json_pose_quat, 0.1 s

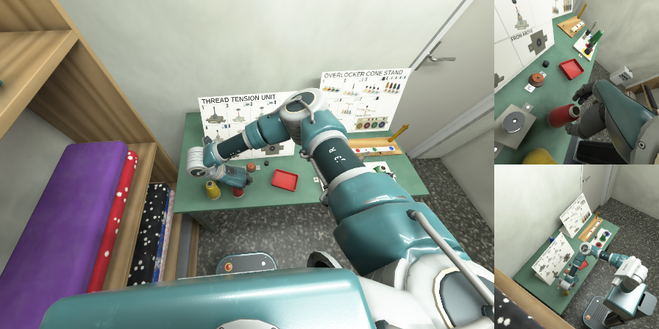R 413 9 107, 0 0 -100, -1 -100 0, 49, tips 15 15 125, 24 78 126, 6 78 126, -10 40 66, -21 39 59. Base. Head -5 60. Camera 121 -7 757, 49 -4 -87, -9 -100 0
{"arm": {"position": [0.413, 0.009, 0.107], "rotation": [0.001, -1.000, 0.006, 0.002], "gripper": 0.049, "thumb": [0.015, 0.015, 0.125], "index": [0.024, 0.078, 0.126], "middle": [0.006, 0.078, 0.126], "ring": [-0.010, 0.040, 0.066], "little": [-0.021, 0.039, 0.059]}, "base": [0.000, 0.000, 0.000], "head": [-0.087, 1.049]}

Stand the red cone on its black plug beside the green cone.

{"arm": {"position": [0.413, 0.009, 0.091], "rotation": [0.001, -1.000, 0.006, -0.002], "gripper": 0.042, "thumb": [0.015, 0.020, 0.125], "index": [0.024, 0.072, 0.126], "middle": [0.006, 0.073, 0.125], "little": [-0.022, 0.039, 0.060]}, "head": [-0.086, 1.047]}
